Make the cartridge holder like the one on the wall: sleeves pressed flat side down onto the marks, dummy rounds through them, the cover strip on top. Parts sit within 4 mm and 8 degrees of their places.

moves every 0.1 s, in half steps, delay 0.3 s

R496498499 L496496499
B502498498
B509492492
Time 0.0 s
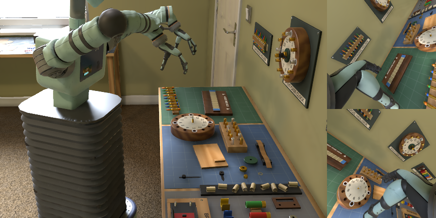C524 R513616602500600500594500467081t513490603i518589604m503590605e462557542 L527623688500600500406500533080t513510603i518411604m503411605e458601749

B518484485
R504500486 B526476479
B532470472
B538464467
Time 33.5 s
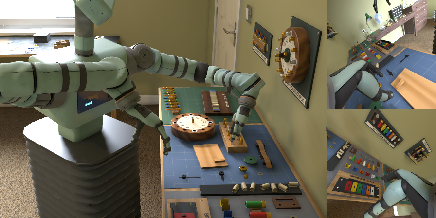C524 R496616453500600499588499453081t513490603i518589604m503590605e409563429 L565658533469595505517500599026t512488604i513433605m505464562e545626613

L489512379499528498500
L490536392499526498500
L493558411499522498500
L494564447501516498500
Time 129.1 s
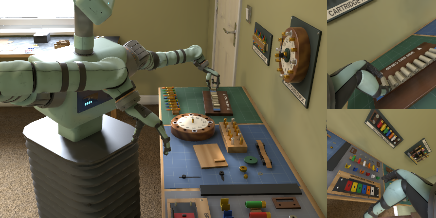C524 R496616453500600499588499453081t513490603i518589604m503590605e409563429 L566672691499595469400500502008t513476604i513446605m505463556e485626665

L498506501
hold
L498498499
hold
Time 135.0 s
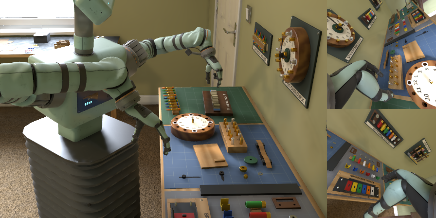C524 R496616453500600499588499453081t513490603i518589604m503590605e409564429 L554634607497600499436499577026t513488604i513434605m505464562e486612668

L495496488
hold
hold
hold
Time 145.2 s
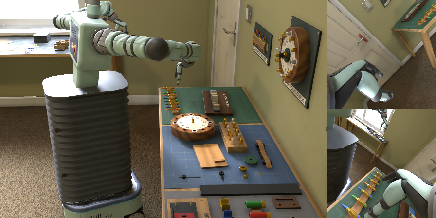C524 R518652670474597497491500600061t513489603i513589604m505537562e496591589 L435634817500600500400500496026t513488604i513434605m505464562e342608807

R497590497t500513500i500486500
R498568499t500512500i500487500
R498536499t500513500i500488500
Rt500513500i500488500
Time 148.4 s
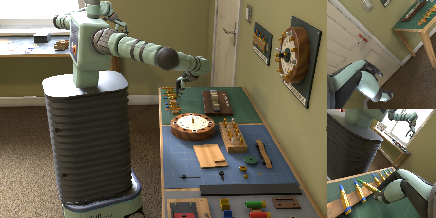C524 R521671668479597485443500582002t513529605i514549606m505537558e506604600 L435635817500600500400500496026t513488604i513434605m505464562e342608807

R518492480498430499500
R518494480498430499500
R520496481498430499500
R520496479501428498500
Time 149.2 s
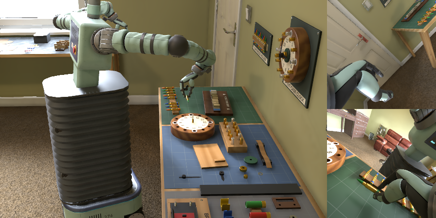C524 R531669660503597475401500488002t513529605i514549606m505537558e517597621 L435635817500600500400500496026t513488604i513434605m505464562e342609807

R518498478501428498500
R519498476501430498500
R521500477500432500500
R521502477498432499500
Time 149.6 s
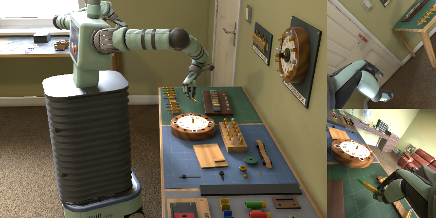C524 R536669655515597480422500438002t513529605i514549606m505537558e518591626 L435635817500600500400500496026t513488604i513434605m505464562e342609807

R518502478498430499500
R516508479500436500500
R513512483502446501500
R507508489501468498500
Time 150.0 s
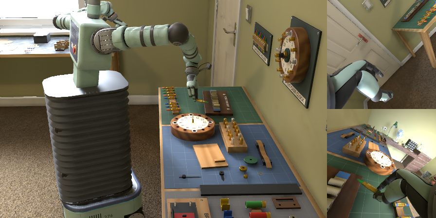C524 R541670651524597490465499406002t513529605i514549606m505537558e517585625 L435635817500600500400500496026t513488604i513434605m505464562e342609807

R501500496501490498500
hold
hold
hold
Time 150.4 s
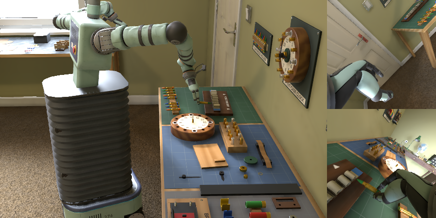C524 R543672648526597499497500400002t513529605i514549606m505537558e515583621 L435634817500600500400500496026t513488604i513434605m505464562e342609807

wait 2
R502506492500498500500
R508512488501496498500
R513512491
R514508495
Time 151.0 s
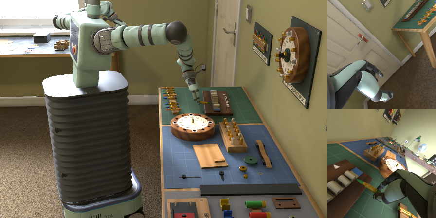C524 R543672648526597499497500400002t513529605i514549606m505537558e515583620 L435635817500600500400500496026t513488604i513434605m505464562e342609807

R519504499501500498500
R521500499499500496500
R521500499499500496500
R521500499501500496500
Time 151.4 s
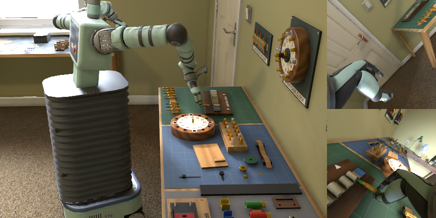C524 R546675647526596500499500400002t513529605i514549606m505537558e515585620 L435634817500600500400500496026t513488604i513434605m505464562e342609807

R517500498501500496500
R515498498
R515498498501498496500
R515498500
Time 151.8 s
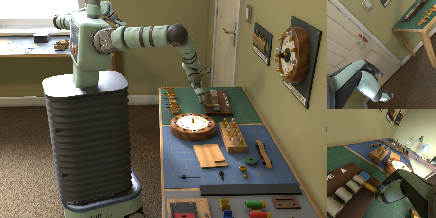C524 R551675647529596499498500400002t513529605i514549606m505537558e516586622 L435635817500600500400500496026t513488604i513434605m505464562e342609807

R513498499501500498500
R511498499
hold
hold
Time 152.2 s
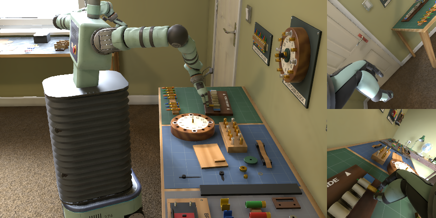C524 R555676647531595500499500400002t513529605i514549606m505537558e516586622 L435635817500600500400500496026t513488604i513434605m505464562e342609807

hold
Rt500503499i500497499
Rt501500500i500499500
Rt500499500i500501500
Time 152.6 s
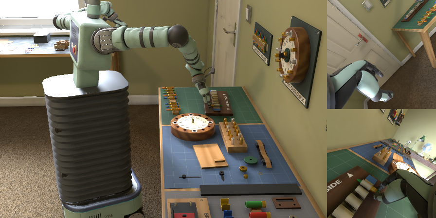C524 R556676647531595500499500400002t513529605i514549606m505537558e517587623 L435635817500600500400500496026t513488604i513434605m505464562e342609807

Rt500498500i500502500
Rt500498500i500503500
Rt500497500i500503500
Rt500493500i500508500m500500502
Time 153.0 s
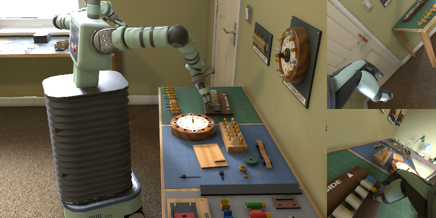C524 R556676647531595500499500400004t513527605i513550606m505537558e516587622 L435635817500600500400500496026t513488604i513434605m505464562e342609807

Rt500495499i500506499m500499503
hold
Rm500500502
Ri499500500
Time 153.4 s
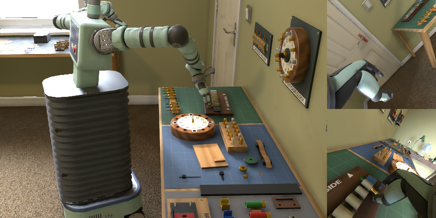C524 R556676647531595500499500400011t513523605i513555606m505537559e516587622 L435635817500600500400500496026t513488604i513434605m505464562e342609807

Rm500501501
Rm500500501
Rm500500501
hold
R496498499
R486498498
R474496497
R473496507
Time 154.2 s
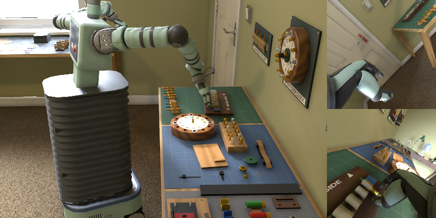C524 R556676647531595500499500400014t513521604i513558605m505536562e516587622 L435635817500600500400500496026t513488604i513434605m505464562e342609807

R485498523
R501500525
R513498514
R518498503
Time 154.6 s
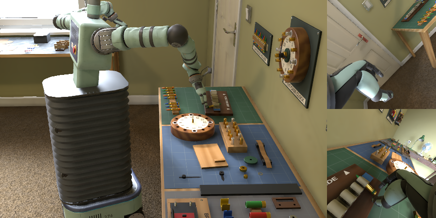C524 R552675648532595500499500400014t513521604i513558605m505536562e516586622 L435634817500600500400500496026t513488604i513434605m505464562e342609807

R517498498
R513498497
R509498498
hold
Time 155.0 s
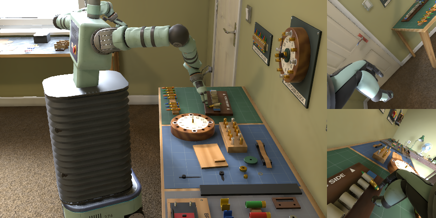C524 R554676652531595500499500400014t513521604i513558605m505536562e517587626 L435635817500600500400500496026t513488604i513434605m505464562e342609807

R501498498
hold
hold
hold
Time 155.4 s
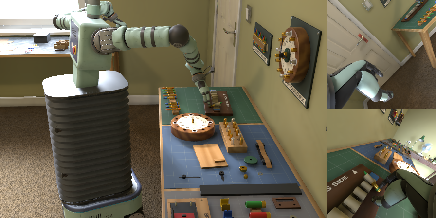C524 R556676652531595500499500400014t513521604i512558605m505536562e518587626 L435635817500600500400500496026t513488604i513434605m505464562e342609807

R501496498t499501501i500498500
Rt500503500i501495499m500500499
R499494498m500500498
R499494498t500501500i500501500m500500501
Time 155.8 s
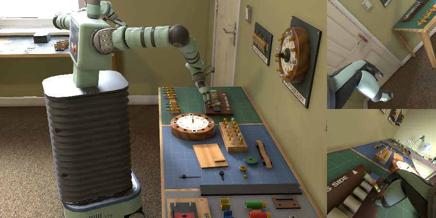C524 R557676652531595500499500400014t513521604i512558605m505536562e518587626 L435635817500600500400500496026t513488604i513434605m505464562e342609807

R498492499t500499500i500502500m500500501
R498492499
R499492498i500501500
R499492498
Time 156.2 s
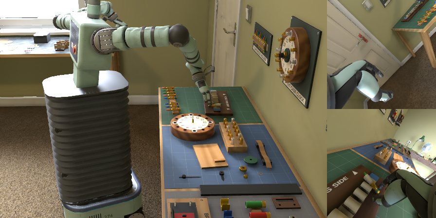C524 R557675652531595500499500400010t513523604i513555605m505536562e517587626 L435635817500600500400500496026t513488604i513434605m505464562e342609807

R499490498
R499490498
R498490499
R499490498
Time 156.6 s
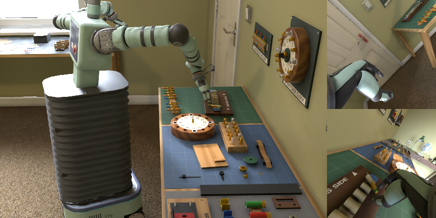C524 R557674652531595500499500400012t513522604i513557605m505536562e517586626 L435635817500600500400500496026t513488604i513434605m505464562e342609807

R498490491499502504500
R498490485500502506500
R496490482500502506500
R496492484500504506500
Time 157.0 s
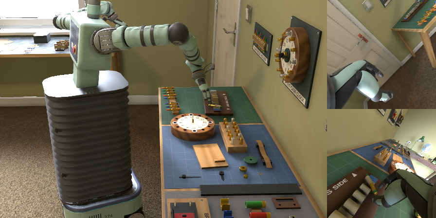C524 R557672652531595500499500400012t513522604i513557605m505536562e517585625 L435635817500600500400500496026t513488604i513434605m505464562e342609807

R497494489
hold
hold
hold
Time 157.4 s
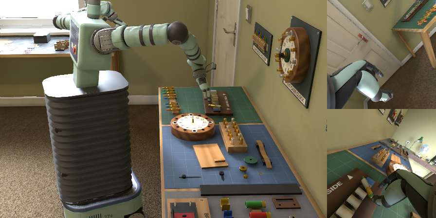C524 R556670648527596499497500400012t513522604i513557605m505536562e516583623 L435634817500600500400500496026t513488604i513434605m505464562e342609807

hold
R505504504500512494500
R511510507499522489500
R507512504499522489500
R502514501498518491500
